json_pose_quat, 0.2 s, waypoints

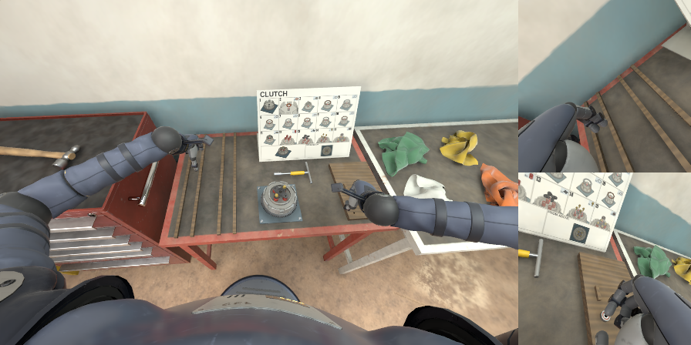R 443 -276 894, 10 6 -99, 91 -41 7, 10, tips 17 29 106, 18 65 107, 7 43 74, -10 40 66, -22 39 59. L 560 276 928, 0 0 -100, -99 -15 0, 84, tips 15 3 125, 24 -97 126, 6 -97 125, -10 -40 66, -22 -39 60. Base. Camera 122 5 1475, 58 5 -82, 8 -100 0
{"right": {"position": [0.443, -0.276, 0.894], "rotation": [0.003, 0.837, 0.544, 0.057], "gripper": 0.010, "thumb": [0.017, 0.029, 0.106], "index": [0.018, 0.065, 0.107], "middle": [0.007, 0.043, 0.074], "ring": [-0.010, 0.040, 0.066], "little": [-0.022, 0.039, 0.059]}, "left": {"position": [0.560, 0.276, 0.928], "rotation": [0.001, 0.757, -0.653, 0.001], "gripper": 0.084, "thumb": [0.015, 0.003, 0.125], "index": [0.024, -0.097, 0.126], "middle": [0.006, -0.097, 0.125], "ring": [-0.010, -0.040, 0.066], "little": [-0.022, -0.039, 0.060]}, "base": [0.000, 0.000, 0.000]}

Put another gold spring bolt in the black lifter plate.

{"right": {"position": [0.444, -0.327, 0.884], "rotation": [0.004, 0.829, 0.557, 0.056], "gripper": 0.011, "little": [-0.021, 0.039, 0.059]}, "left": {"rotation": [-0.002, 0.757, -0.653, -0.003], "thumb": [0.015, 0.002, 0.125], "index": [0.024, -0.096, 0.126], "little": [-0.022, -0.039, 0.059]}}
